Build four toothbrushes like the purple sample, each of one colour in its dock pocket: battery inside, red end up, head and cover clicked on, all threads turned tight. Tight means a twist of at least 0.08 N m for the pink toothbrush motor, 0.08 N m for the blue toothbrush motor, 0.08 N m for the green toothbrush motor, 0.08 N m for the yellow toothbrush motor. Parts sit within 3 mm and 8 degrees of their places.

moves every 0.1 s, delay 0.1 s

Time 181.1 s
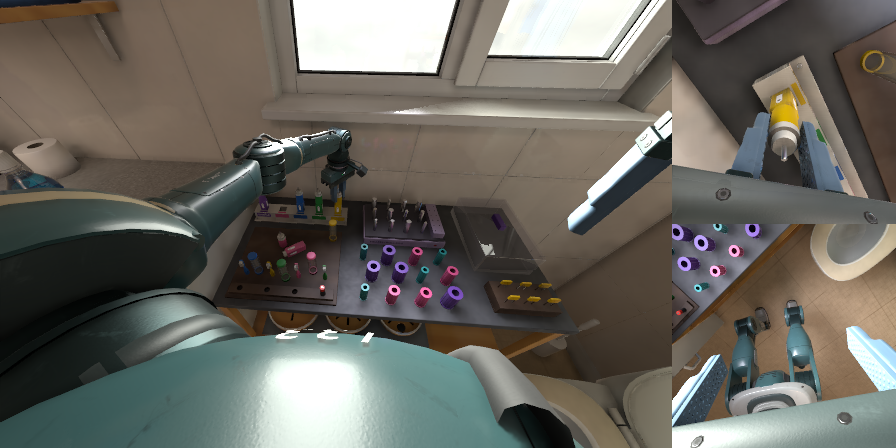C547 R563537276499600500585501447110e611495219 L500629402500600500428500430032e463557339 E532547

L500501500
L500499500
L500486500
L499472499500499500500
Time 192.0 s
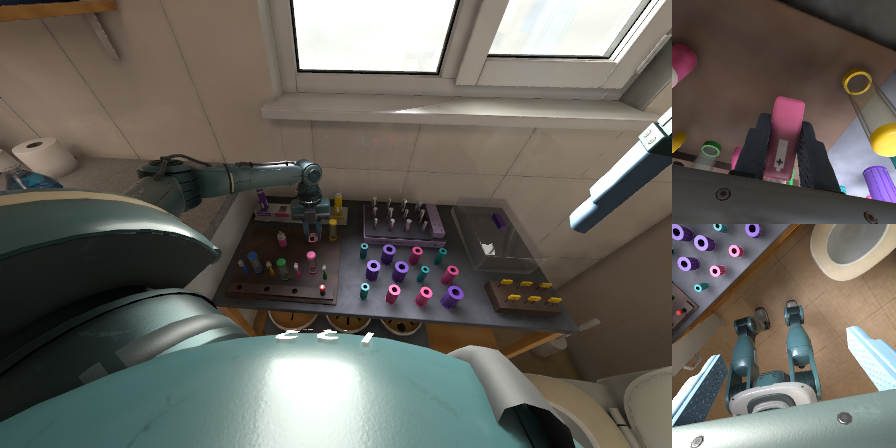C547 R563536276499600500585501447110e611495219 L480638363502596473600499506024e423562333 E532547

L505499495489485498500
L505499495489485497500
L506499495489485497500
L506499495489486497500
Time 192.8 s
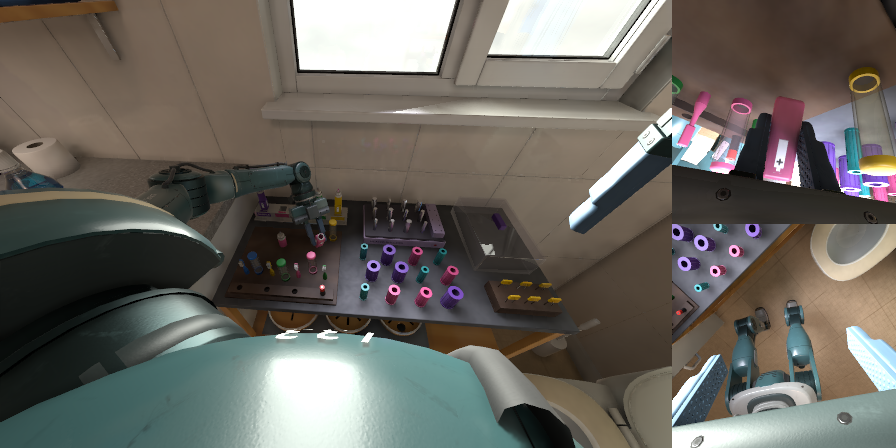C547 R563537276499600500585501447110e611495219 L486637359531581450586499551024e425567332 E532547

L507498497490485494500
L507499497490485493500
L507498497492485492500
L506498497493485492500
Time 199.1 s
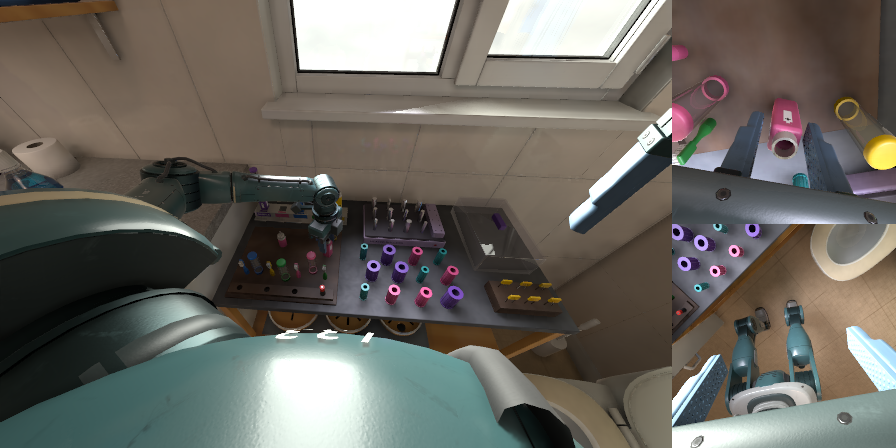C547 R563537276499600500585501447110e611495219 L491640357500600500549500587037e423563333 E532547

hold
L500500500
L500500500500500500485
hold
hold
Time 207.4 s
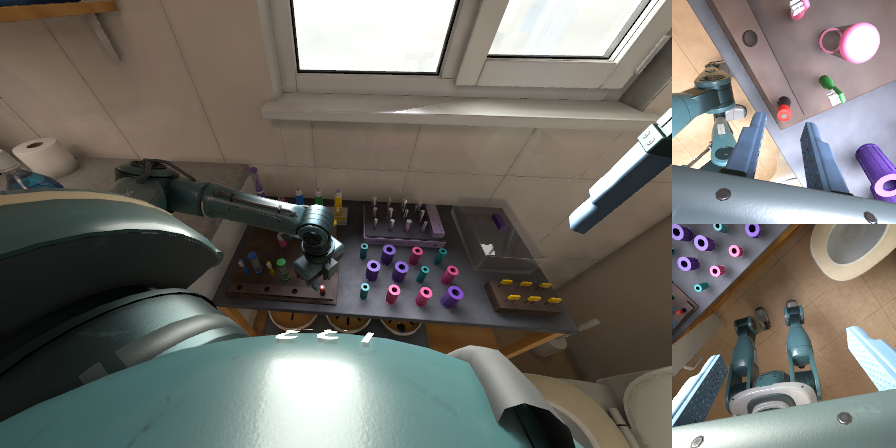C547 R563537276499600500585501447110e611495219 L488633321500600500570500571029e415561329 E532547

L500519500
L501511500
L500504500
hold
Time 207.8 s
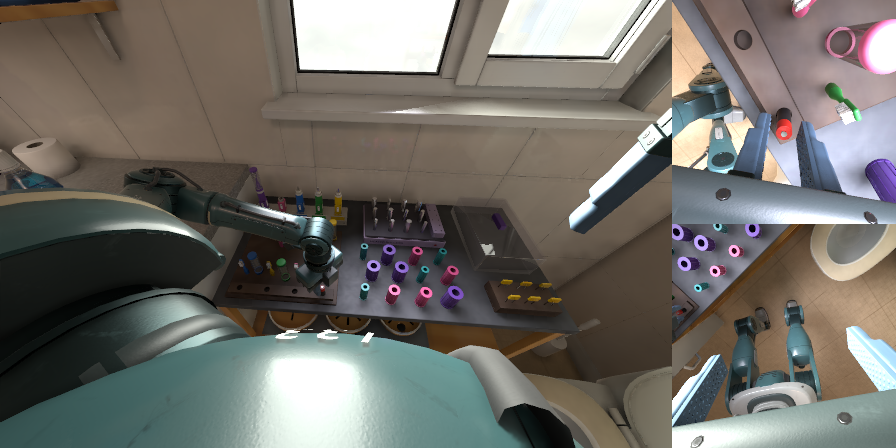C547 R563537276499600500585501447110e611495219 L488640322500600500570500571025e416565329 E532547

hold
hold
L500500500500500500484
hold
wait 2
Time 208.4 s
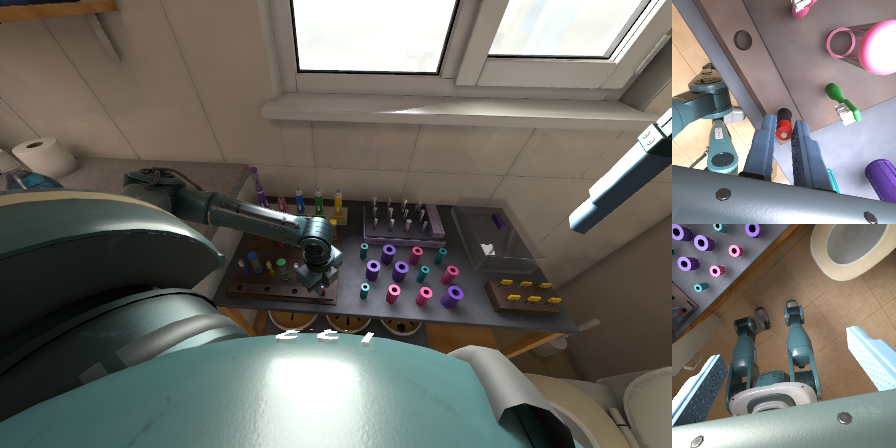C547 R563537276499600500585501447110e611495219 L488640322500600500570500571013e416565329 E532547

L500497500
L500483500
L500467500
L500455501
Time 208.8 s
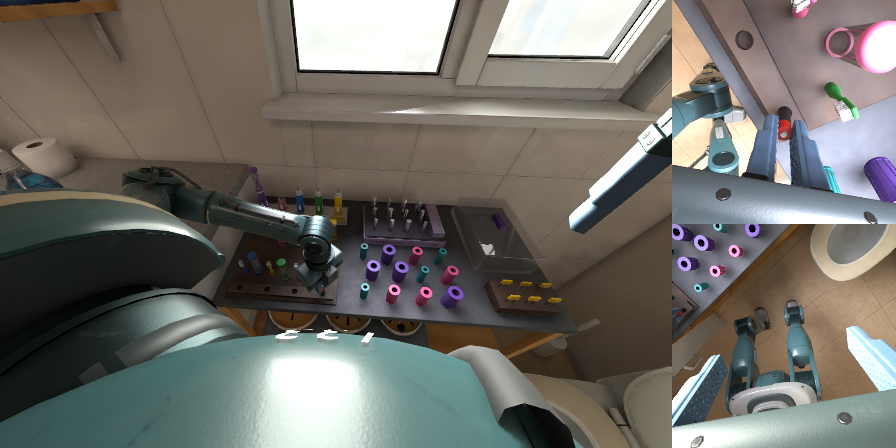C547 R563537276499600500585501447110e611495219 L488637322500600500570500571013e416564329 E532547

L499450504499500500500e494477504
L493455517
L486466531
L480483542500500500500
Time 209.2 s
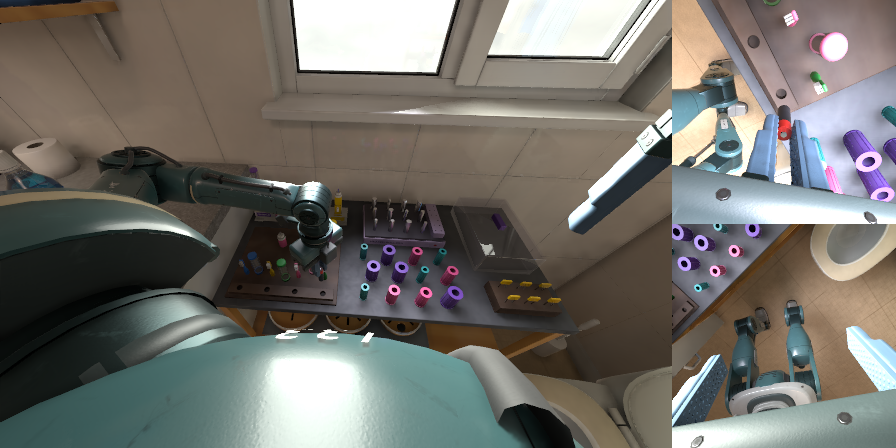C547 R563537276499600500585501447110e611495219 L487618325500600500570500571013e412555330 E532547

L477496548
L475502551
L476503550
L476503550
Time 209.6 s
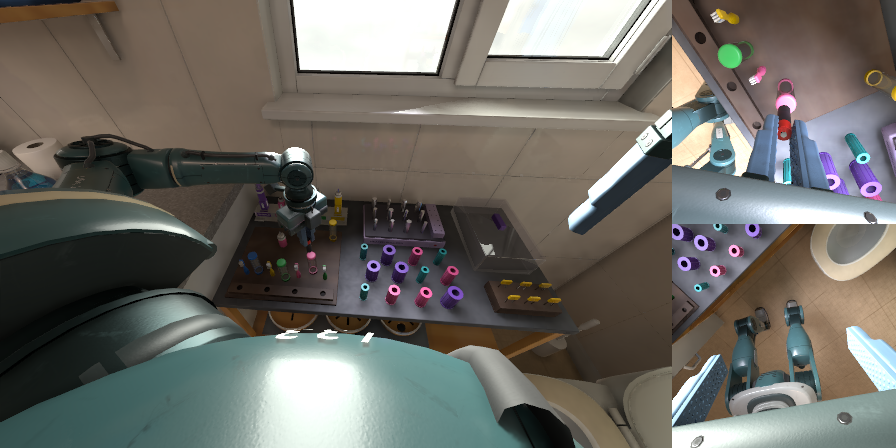C547 R563537276499600500585501447110e611495219 L476614347500600499570501571013e405550326 E532547

L476503550
L476503550
L476502549
L476502549
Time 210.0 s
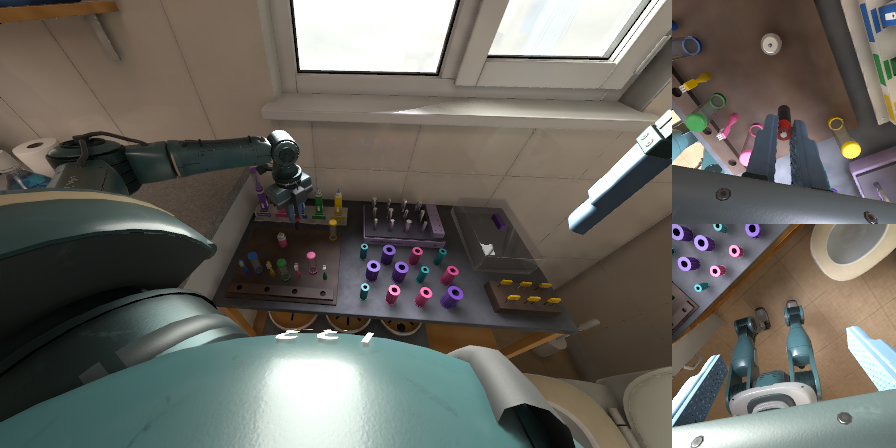C547 R563537276499600501585501447110e611495219 L467616366500600499570501571013e405550326 E532547

L476502550e513500509
L477503549
L477502549
L477503547501500501500
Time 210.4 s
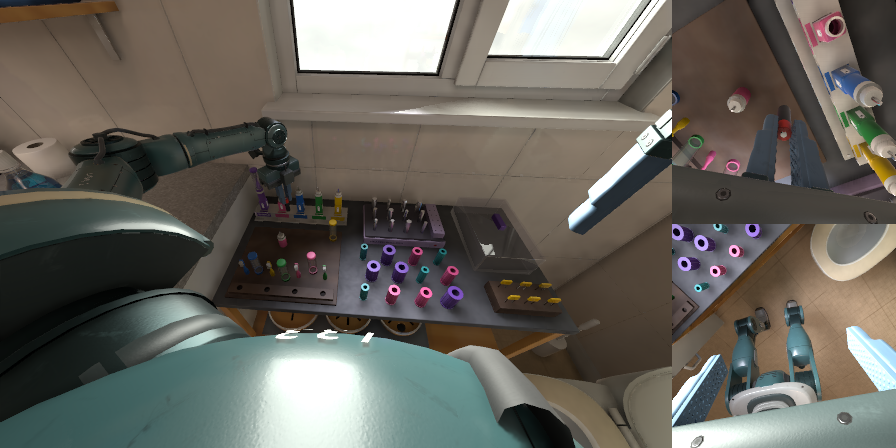C547 R563537276499600501585501447110e611495219 L457616387501600499570500571013e411550330 E532547

L479503543
L485507531
L492511519
L497508509
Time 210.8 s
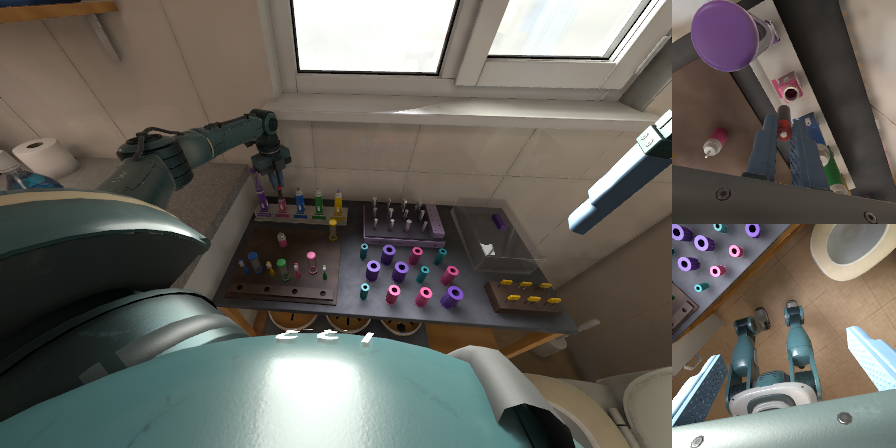C547 R563537276499600501585501447110e611495219 L449618404501600499570500571013e422553335 E532547

hold
hold
hold
hold
hold
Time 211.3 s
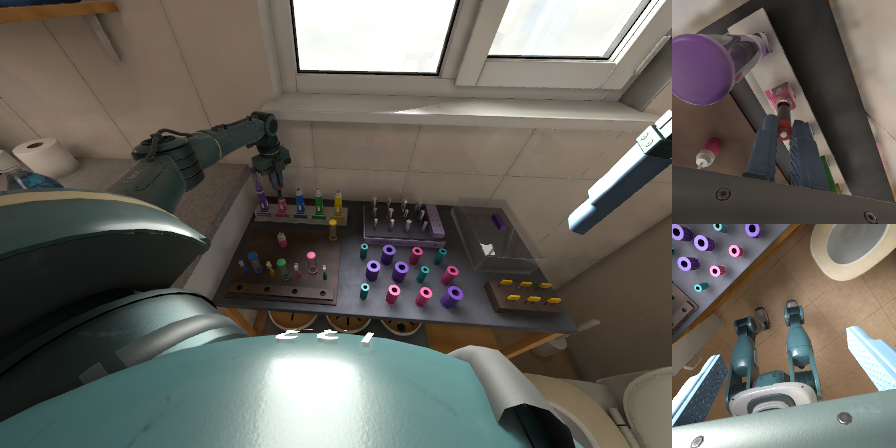C547 R563537276499600500585501447110e611495219 L448620407500600500570500571013e425554336 E532547

hold
L501500500
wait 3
L500501500
L500502500
L500503500
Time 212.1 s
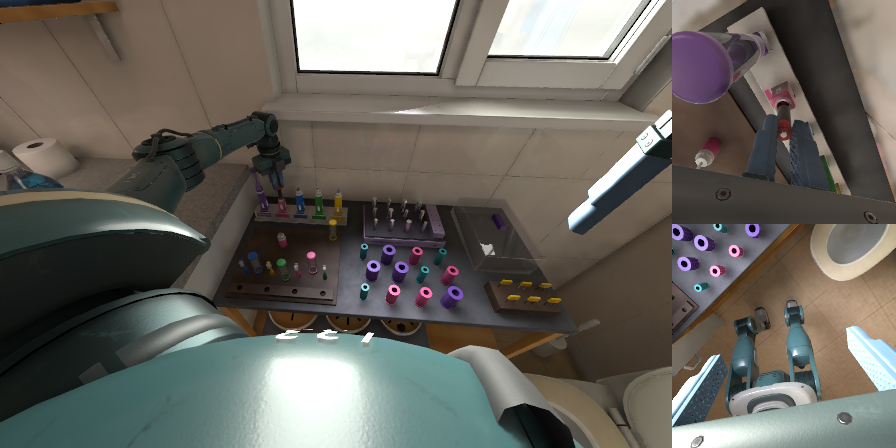C547 R563537276499600500585501447110e611495219 L448621407500600500570500571013e426554336 E532547

L500505500
L500506499
L499506499
L499505500
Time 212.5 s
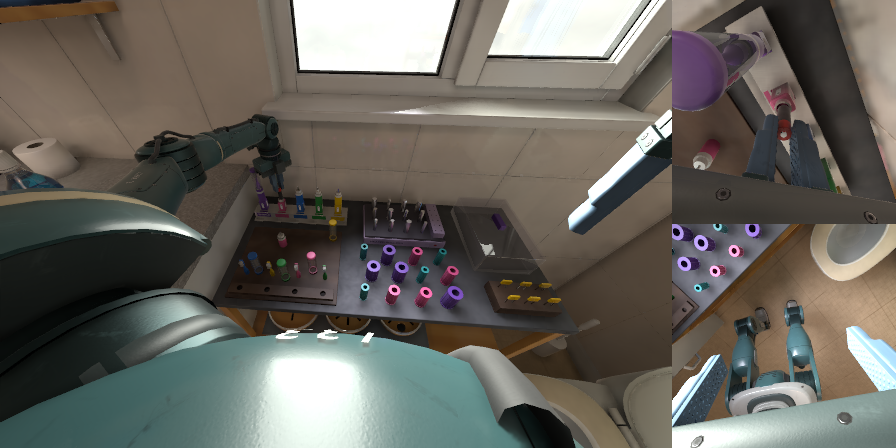C547 R563537276499600500585501447110e611495219 L448623407500600500570500571013e426555336 E532547

L500500500
hold
hold
hold
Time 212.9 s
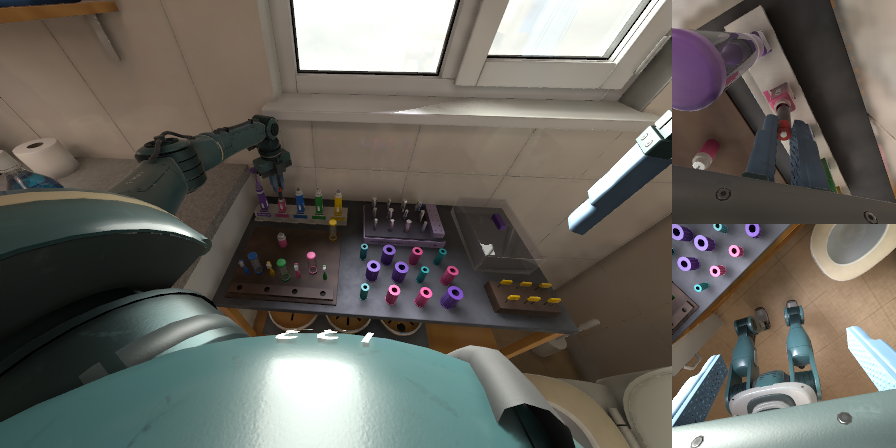C547 R563537276499600500585501447110e611495219 L448623407500600500570500571013e426555336 E532547

hold
hold
L500497500
L500494500
L499494500
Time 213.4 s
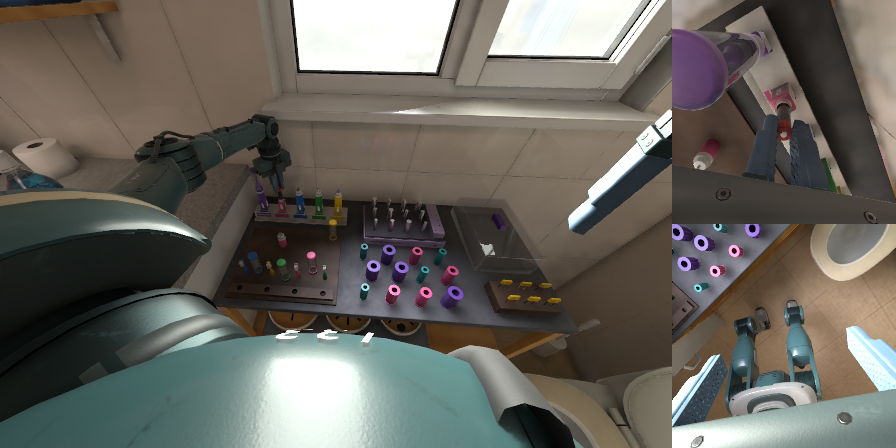C547 R563537276499600500585501447110e611495219 L448622407500600500570500571013e426554336 E532547

hold
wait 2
L500501500
L500502500
L499503500
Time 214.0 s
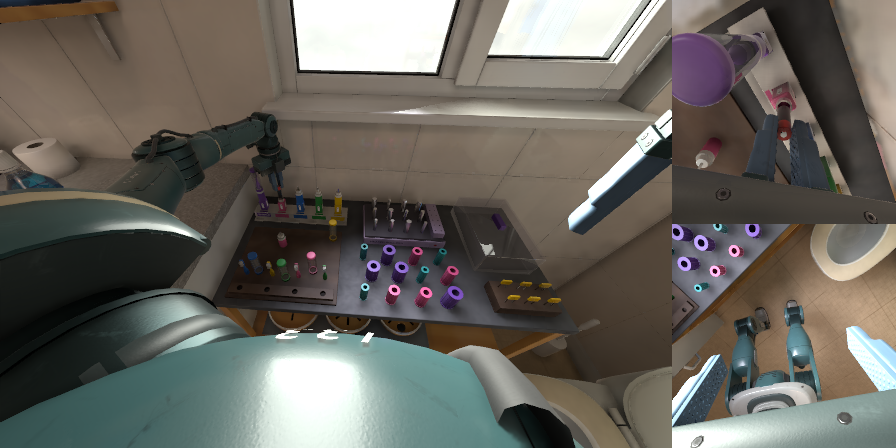C547 R563537276499600500585501447110e611495219 L448621407500600500570500571013e425554336 E532547

L499505500
L500506500
L501506500
L500505500
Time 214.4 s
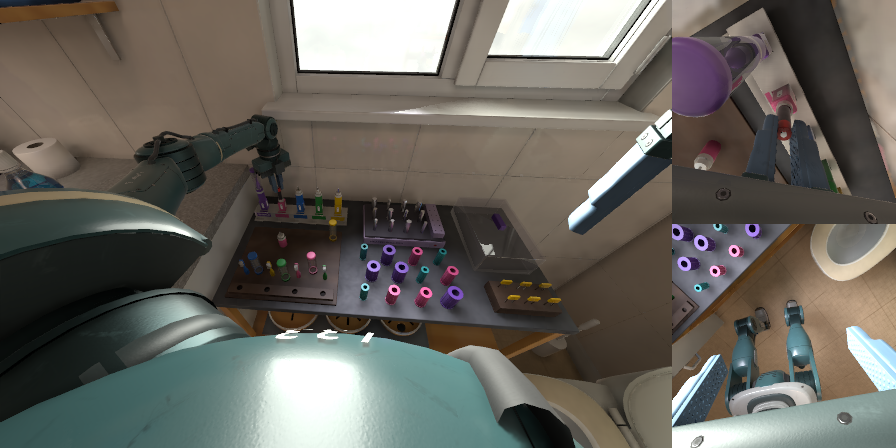C547 R563537276499600500585501447110e611495219 L448623407500600500570500571013e426555336 E532547

L499505500
L499506500
L500506500
L501506500
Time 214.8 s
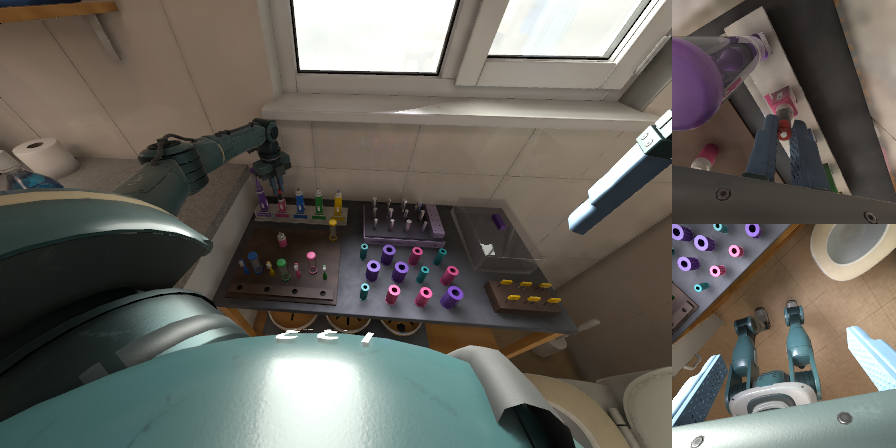C547 R563537276499600500585501447110e611495219 L448625407500600500570500571013e427556336 E532547

L500505500
L500506500
L500506500
L500506500
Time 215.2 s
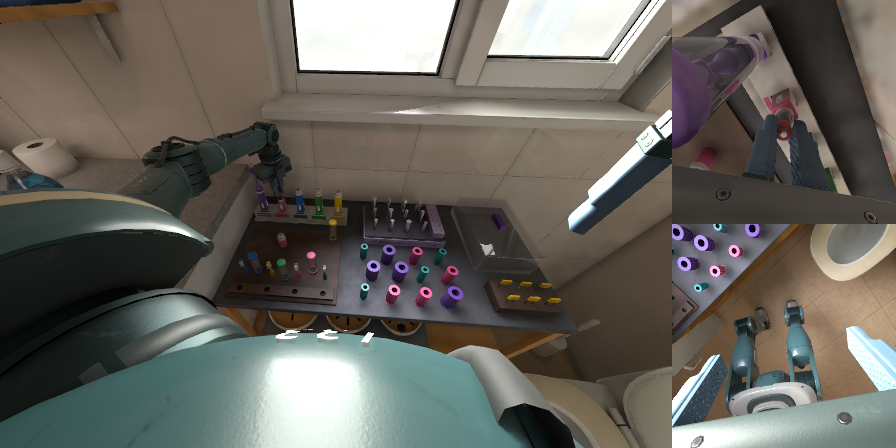C547 R563537276499600500585501447110e611495219 L448628407500600500570500571013e428557336 E532547

L500505500
L500505500
L500505500
L500506500
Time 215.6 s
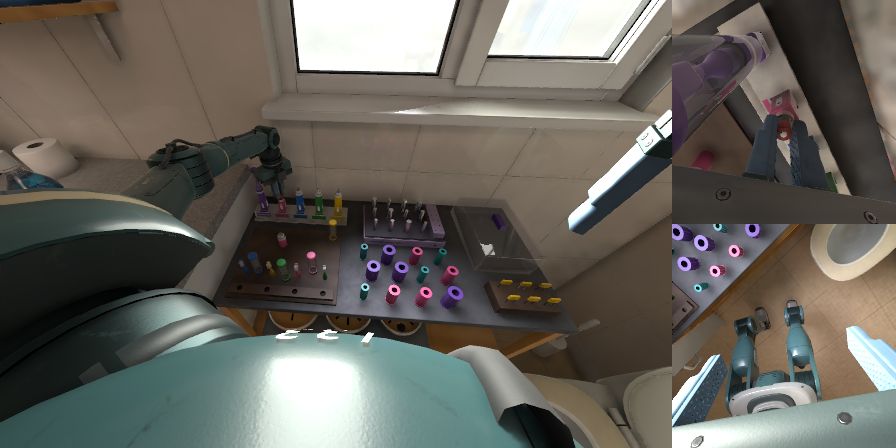C547 R563537276499600500585501447110e611495219 L448630407500600500570500571013e429558336 E532547

L500505500
hold
L500500500
hold
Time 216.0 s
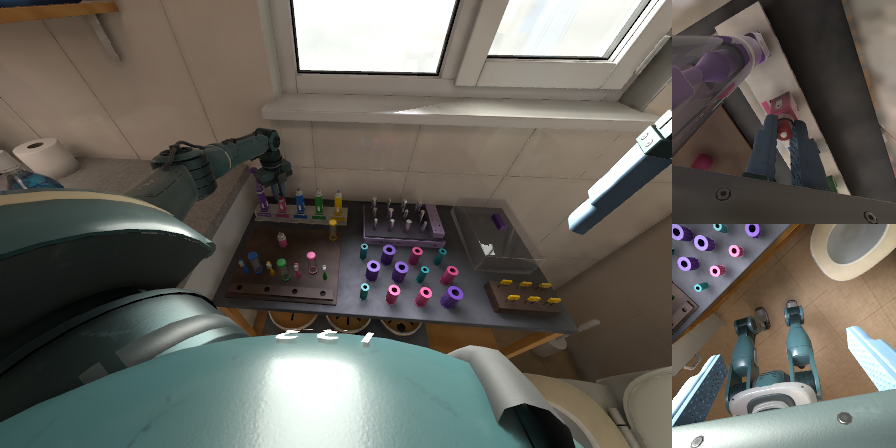C547 R563537276499600501585501447110e611495219 L448632407500600500570500571013e429559336 E532547

hold
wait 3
L500500500500500500524
hold
hold
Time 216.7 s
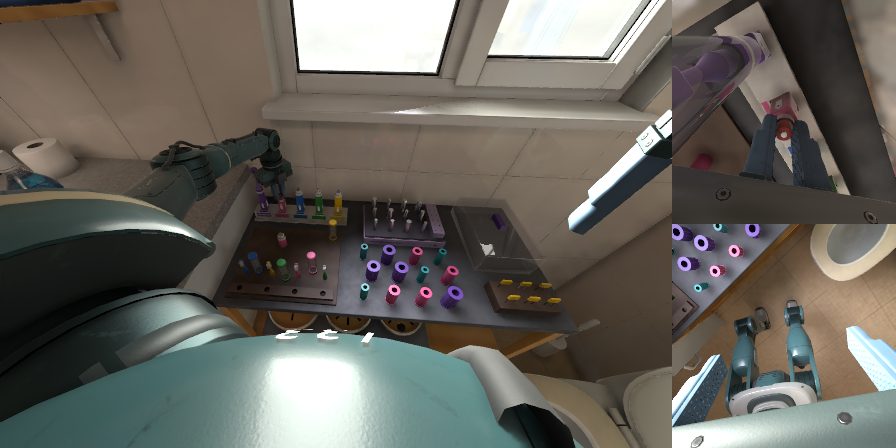C547 R563537276499600500585501447110e611495219 L448632407500600500570500571020e429559336 E532547

hold
hold
hold
L500495498500501500500
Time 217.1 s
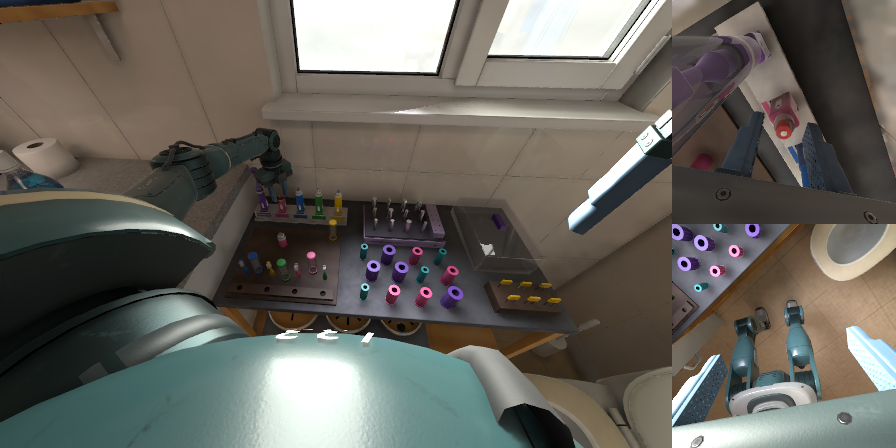C547 R563537276499600500585501447110e611495219 L448632407500600500570500571037e429559336 E532547

L501484494500503500500
L502477486500507500500
L504481472500514500500
L505488459500520500500
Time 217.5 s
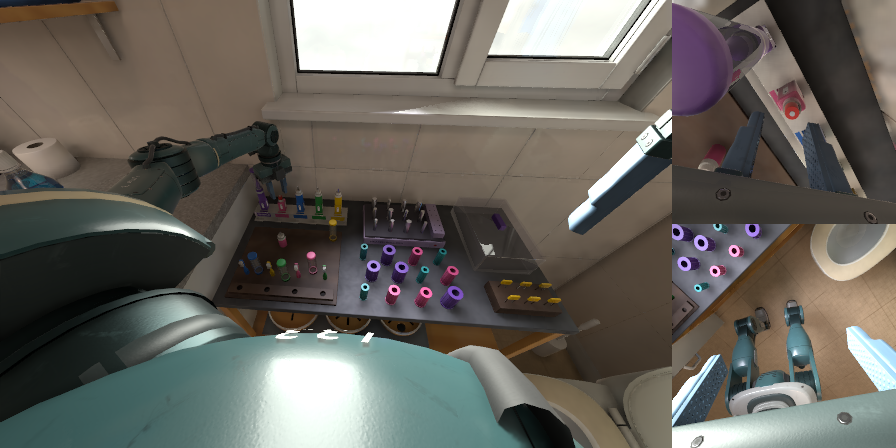C547 R563537276499600500585501447110e611495219 L448625402500600500576500566037e423556335 E532547

L506491453500523500500
L507491452499524499500
L508492452499525499500
L507498454499525500500
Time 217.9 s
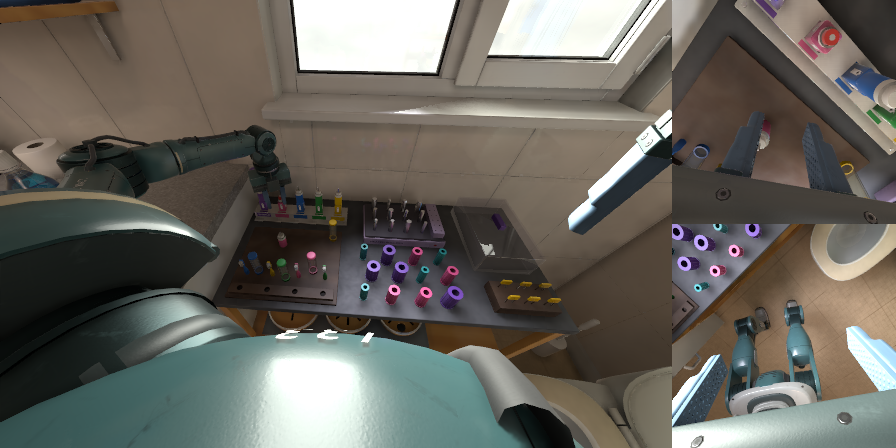C547 R563537276499600500585501447110e611495219 L451621382500600501593500537037e406552326 E532547

L505511462499526500500
L504522473499526500500
L502526486499521500500
L501522495500513500500
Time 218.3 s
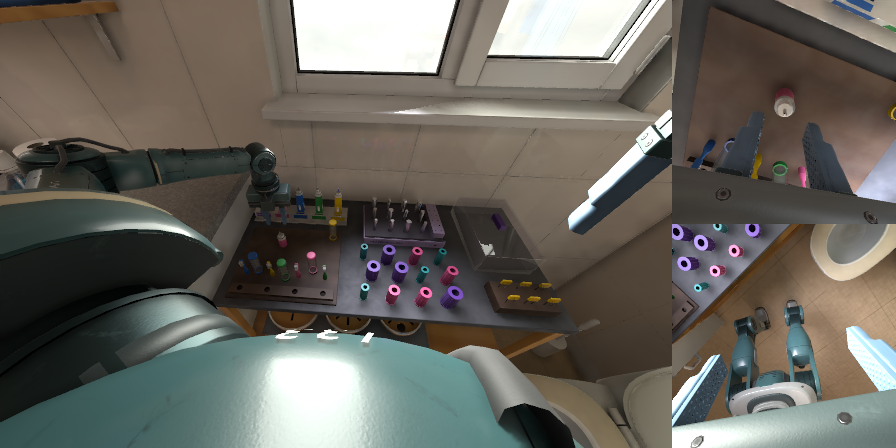C547 R563537276499600500585501447110e611495219 L453626368500600500600500500037e399549321 E532547

L500512499500506500500
L500504500
hold
hold
L501510500
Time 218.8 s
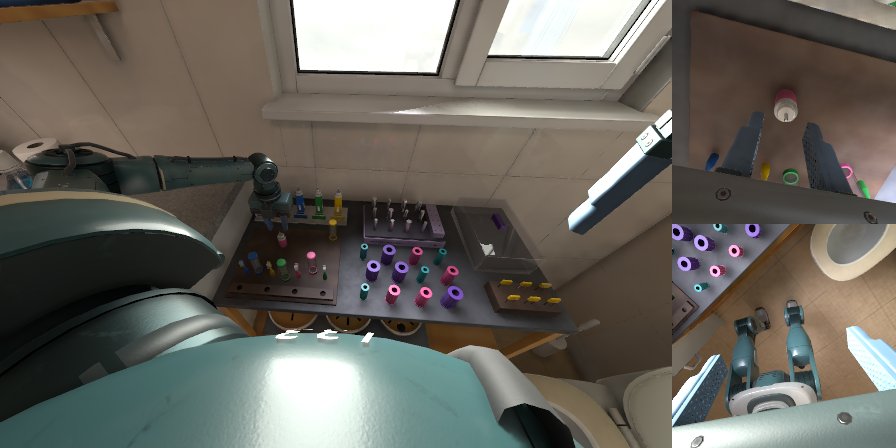C547 R563537276499600500585501447110e611495219 L453631368500600500600500492037e399551321 E532547

L502521500
L501527500
L500527500e507507504
L500522500
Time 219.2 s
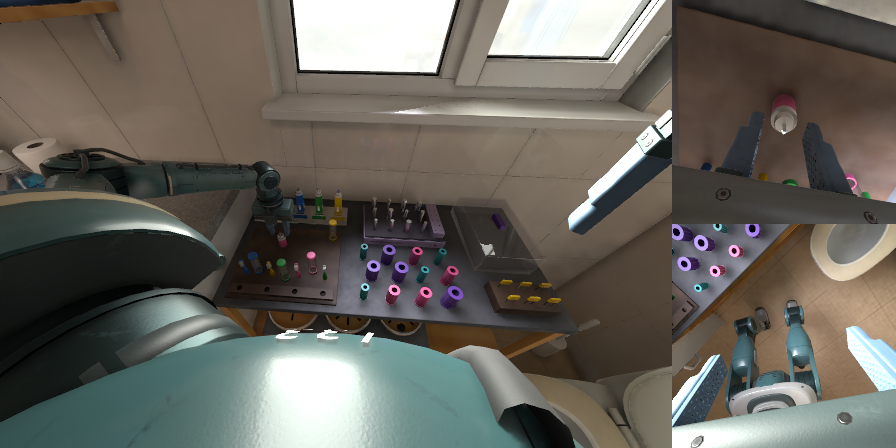C547 R563537276499600500585501447110e611495219 L453638368500600500600500492037e401554322 E532547

L500516500
L500509499
hold
hold
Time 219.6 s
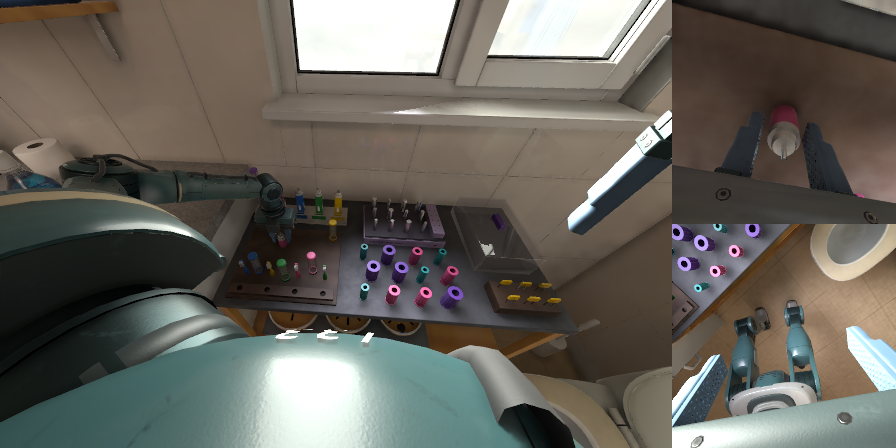C547 R563537276499600500585501447110e611495219 L453645367500600500600500492037e403556323 E532547

hold
L500500500500500500486
hold
hold
hold
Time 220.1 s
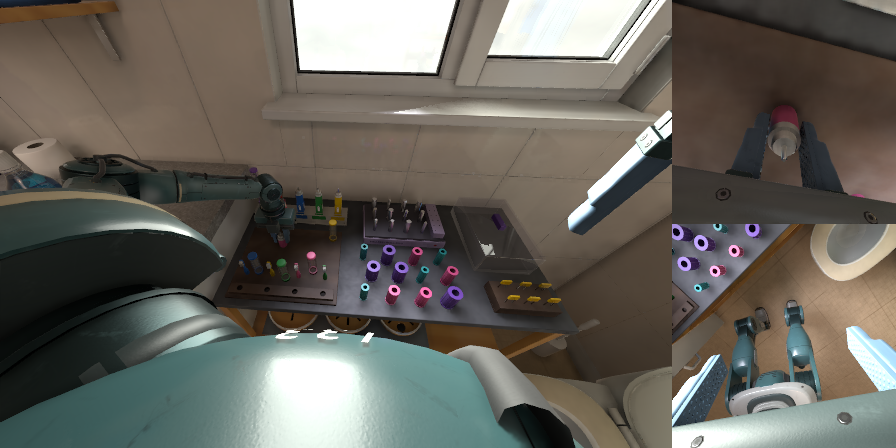C547 R563537276499600500585501447110e611495219 L453645367500600500600500492025e403556323 E532547

L500493502500501500500
L499479505500502500500
L498470514500506500500
L497468527500514500500
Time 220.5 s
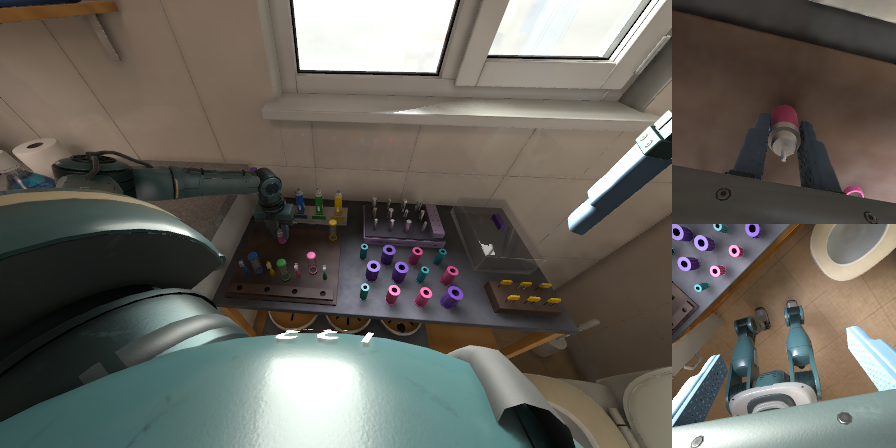C547 R563537276499600500585501447110e611495219 L453640369500600500599500490025e403555323 E532547

L495469536500519500500
L495470539500521500500
L494472540500521500500
L495473542500521500500
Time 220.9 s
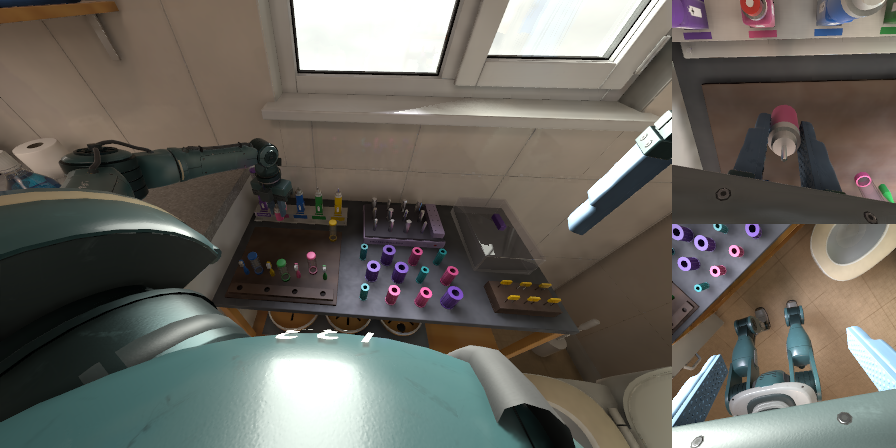C547 R563537276499600500585501447110e611495219 L451625386500600500591500459025e408553327 E532547

L494480542500520501500
L495489542500519501500
L495499534501516501500
L497508522501512501500
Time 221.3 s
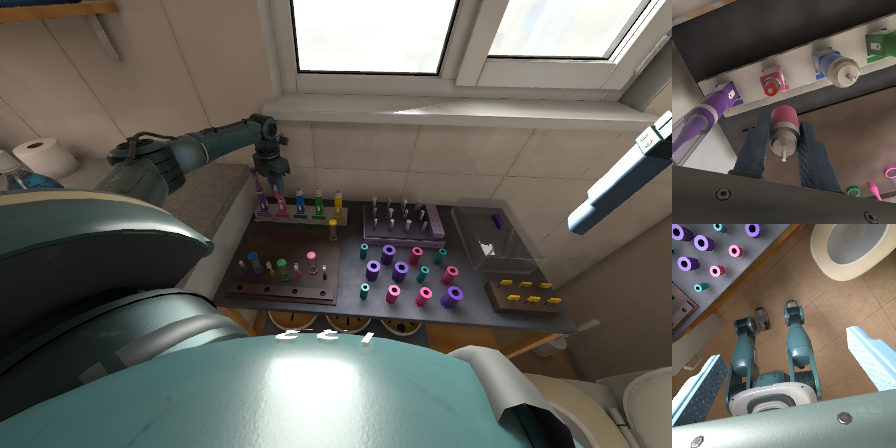C547 R563537276499600501585501447110e611495219 L449619402500600499579499438025e418554333 E532547

L497510512501508501500
hold
hold
hold
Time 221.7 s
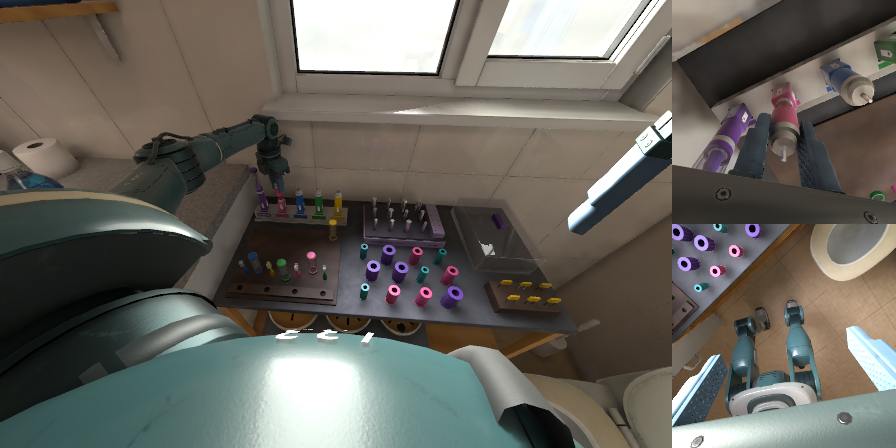C547 R563537276499600500585501447110e611495219 L448622406500600500572500431025e425555336 E532547

hold
L500502500
L500503501
L500506500
L500508500
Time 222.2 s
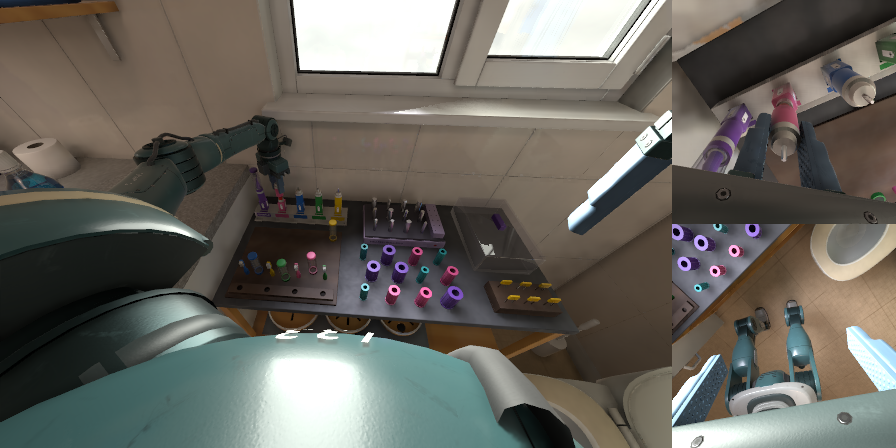C547 R563537276499600500585501447110e611495219 L448623407500600500573501431025e426555336 E532547

L500509500
L500509500
L500508500
L500506500
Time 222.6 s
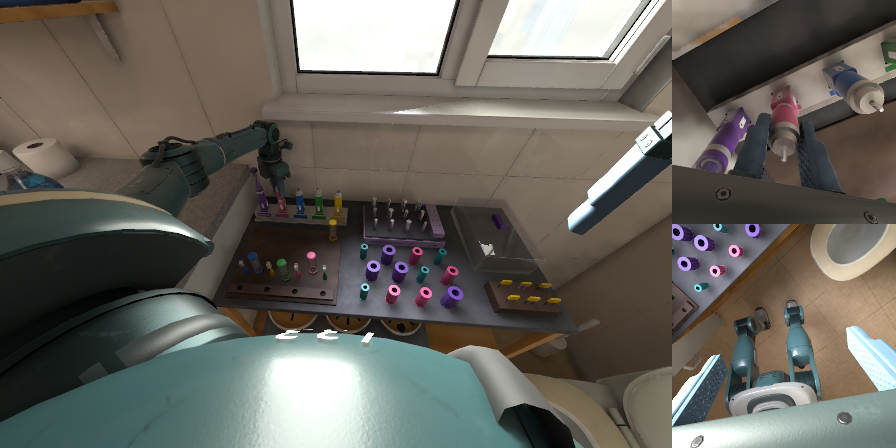C547 R563537276499600500585501447110e611495219 L448627406500600500573501431025e427557336 E532547

L501504500
L500502500500500500497
hold
hold
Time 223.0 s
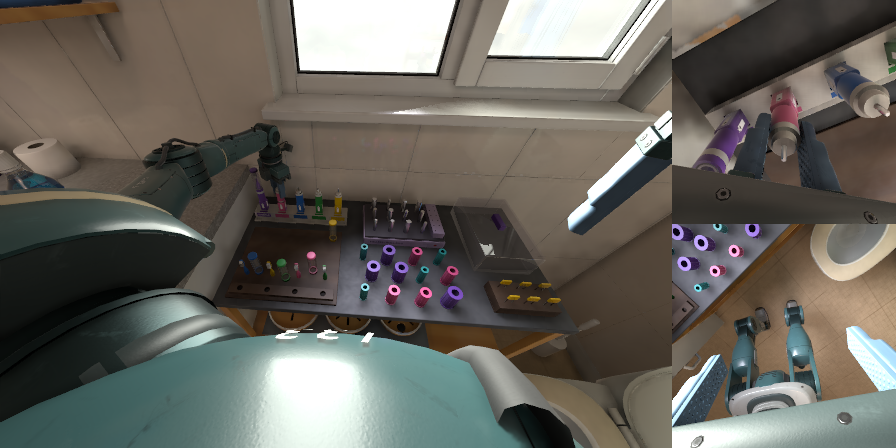C547 R563537276499600501585501447110e611495219 L448628407500600500573501431025e427558336 E532547

hold
hold
L500502500500508500496
L500502500500518500500
L500502500500533500500e500497502
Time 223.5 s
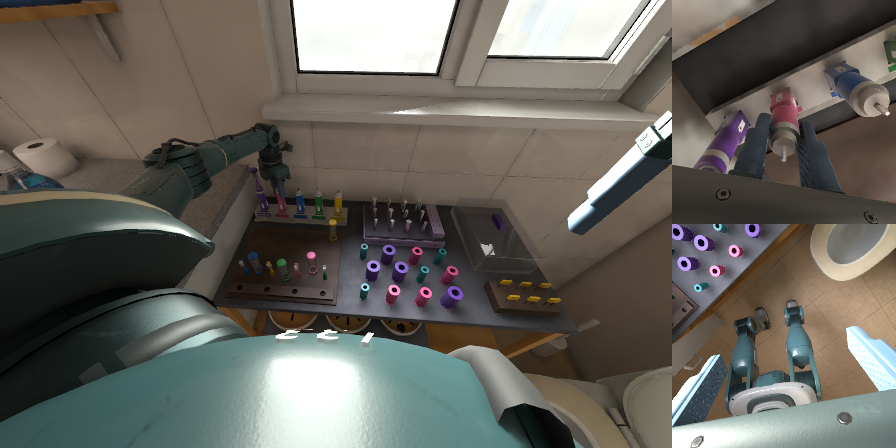C547 R563537276499600501585501447110e611495219 L448628407500600500570500428025e427557336 E532547

L500502500500547500500
L500502500500553501500
L500502500500554501500
L500502500500555501500
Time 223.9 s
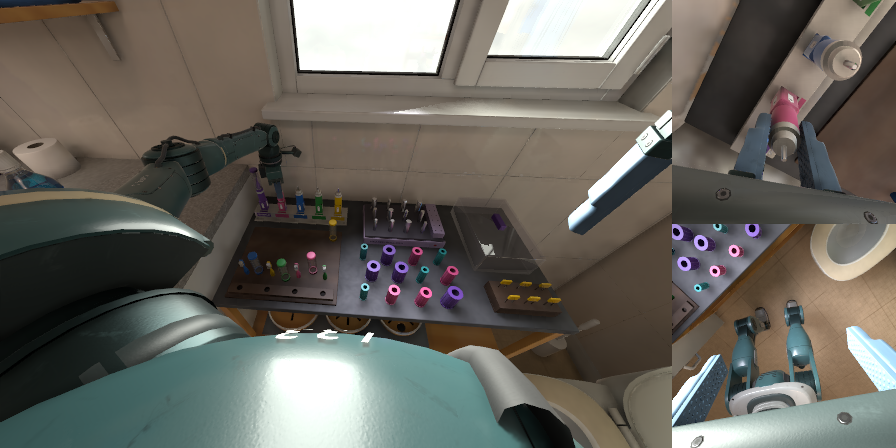C547 R563537276499600500585501447110e611495219 L448628407500600500517500401025e427557336 E532547

L500502500500555501500
L500502500500555501500
L500502500500551500500
L500502500500532500500
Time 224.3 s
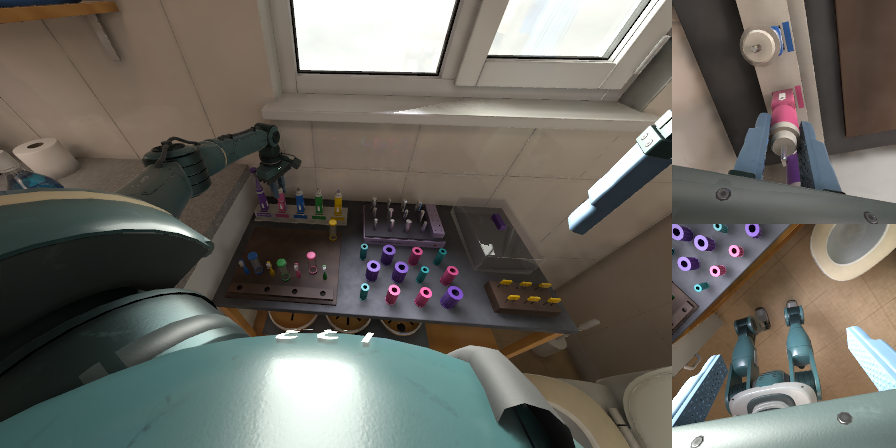C547 R563537276499600501585501447110e611495219 L448628407500600500434500425025e427557336 E532547

L500502500500513500500
hold
hold
L500501500500495500510e500496501
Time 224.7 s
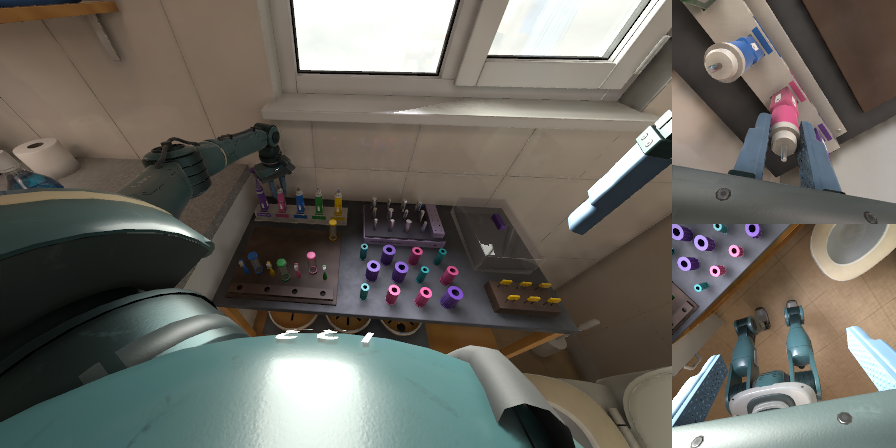C547 R563537276499600501585501447110e611495219 L448628407500600500420500439025e427557336 E532547

L500501500500486500509
L500500500500469500500
L500499500500454500500
L500499500500447500500
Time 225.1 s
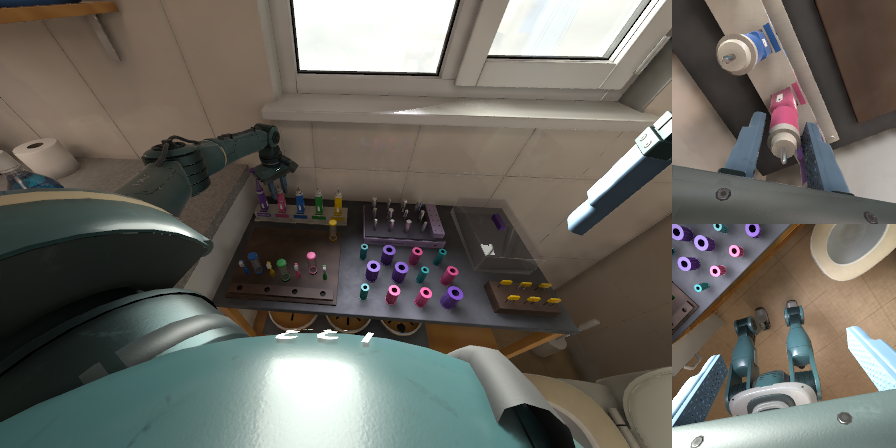C547 R563537276499600500585501447110e611495219 L448628406500600500444500417034e427557336 E532547

L500500500500444500500
L500501500500444500500
L500500500500445500500e500498500
L500500500500445499500
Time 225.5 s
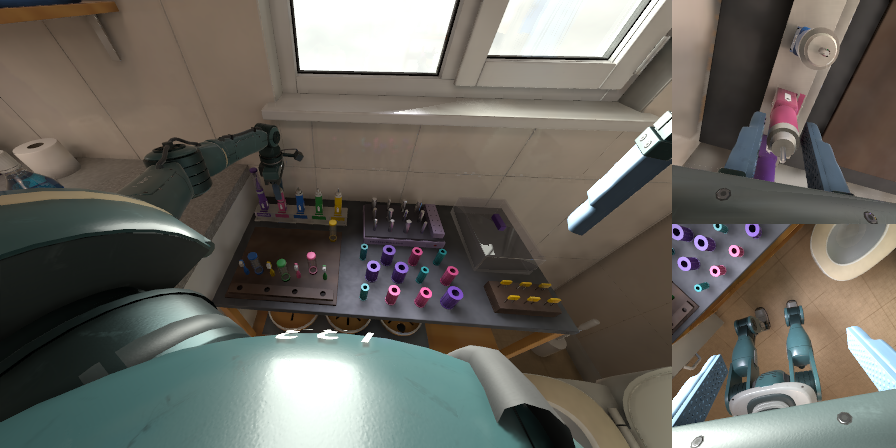C547 R563537276499600500585501447110e611495219 L448628407500600500512500401034e428557336 E532547

L500499500501448499500
L500500500500467500500
hold
hold
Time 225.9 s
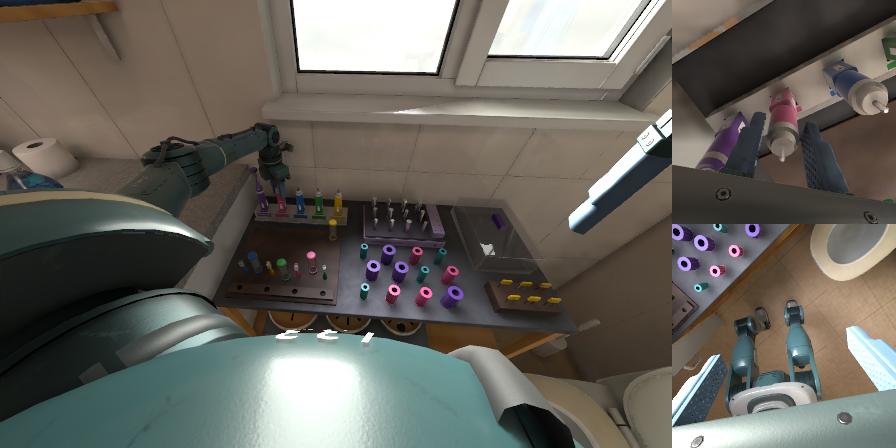C547 R563537276499600500585501447110e611495219 L448628407500600500572500430034e427557336 E532547

L500500500500500500500
hold
L500500500500501500487
L500500500500508500500
L500500500500517500500
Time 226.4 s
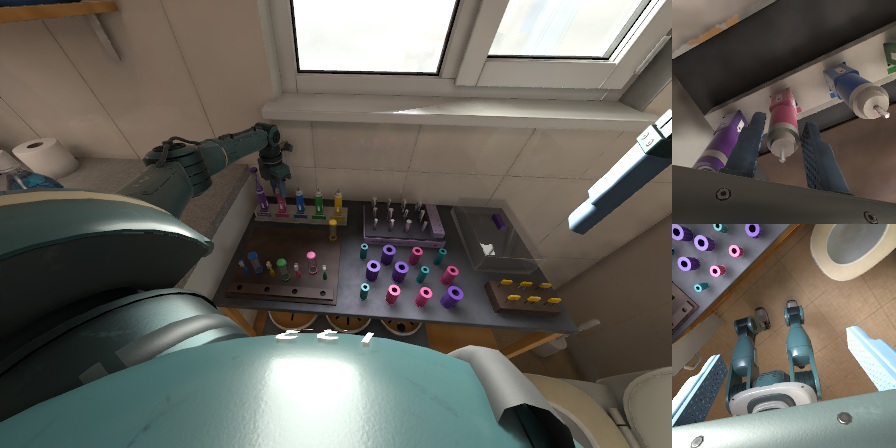C547 R563537276499600500585501447110e611495219 L448628407500600500572500431030e428557336 E532547

L500500500500533500500
L500500500500546500500
L500500500500553500500
L500500500500554500500e499497500
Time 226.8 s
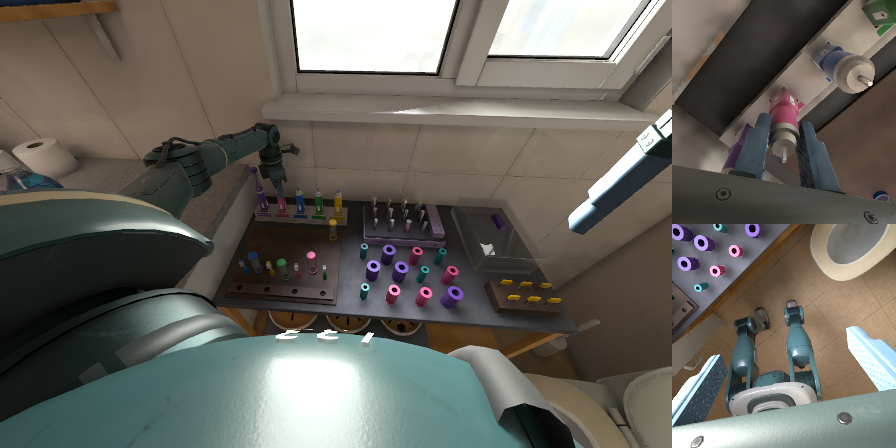C547 R563537276499600500585501447110e611495219 L448628407500600500536500407025e428557336 E532547

L500500500500554501500
L500500500500554501500
L500500500500554500500
L500500500500550500500
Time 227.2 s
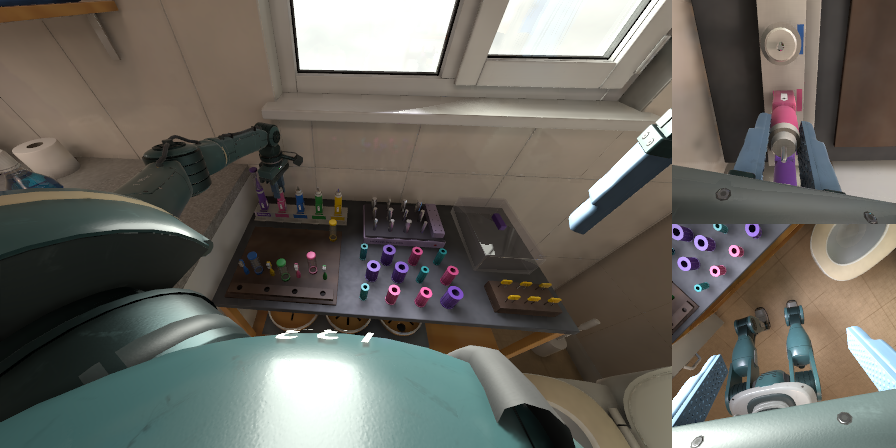C547 R563537276499600500585501447110e611495219 L448628406500600500458500409025e428556336 E532547

L500500500500532500500
L500500500500512500500
hold
hold
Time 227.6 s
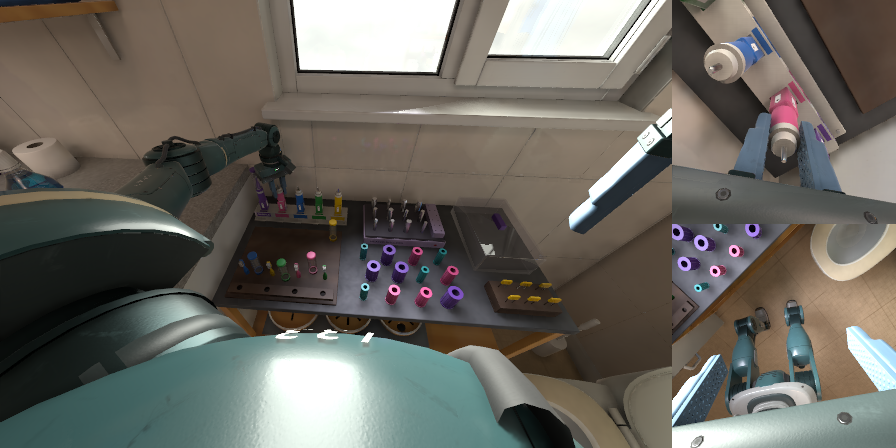C547 R563537276499600500585501447110e611495219 L448628406500600500421500439025e428557336 E532547

L500500501501495500510
L500500501501486500509
L500500500500469500500
L500500499500454500500e500497501
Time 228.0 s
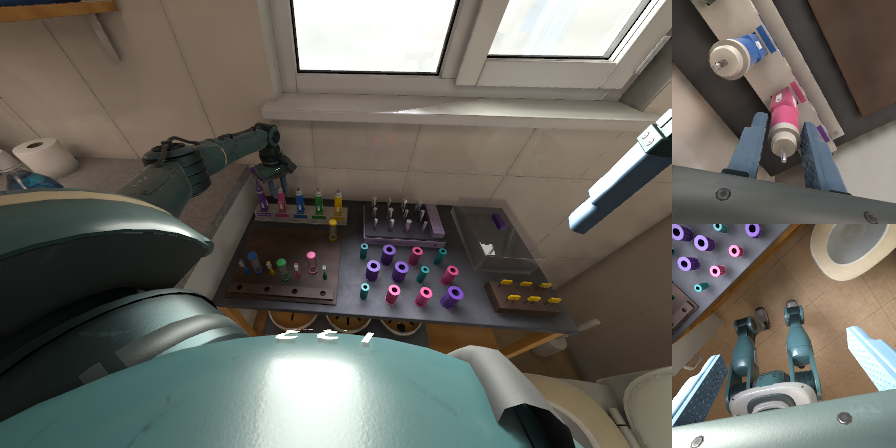C547 R563537276499600500585501447110e611495219 L448628407500600500426500432034e427557336 E532547

L500500500500446500500
L500500500500445499500
L500501500500445499500
L499500500500445500500
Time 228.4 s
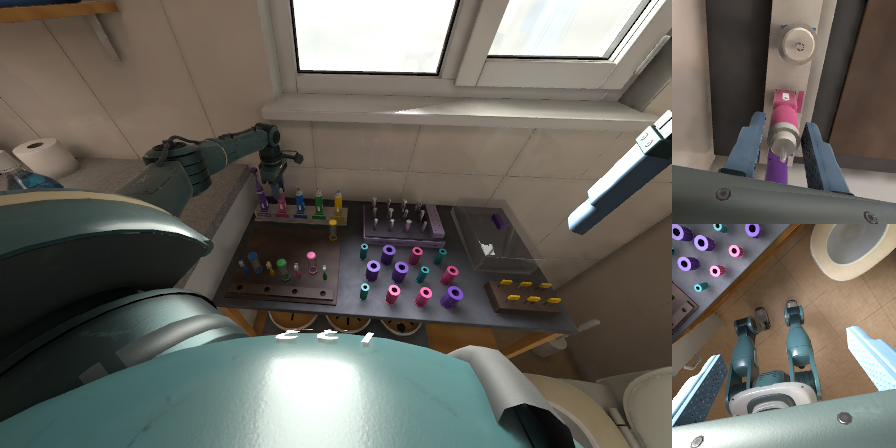C547 R563537276499600500585501447110e611495219 L448628407500600500491500400034e428557336 E532547

L500500500500445500500
L501500500500448500500
L500500500500467500500e500496501
hold
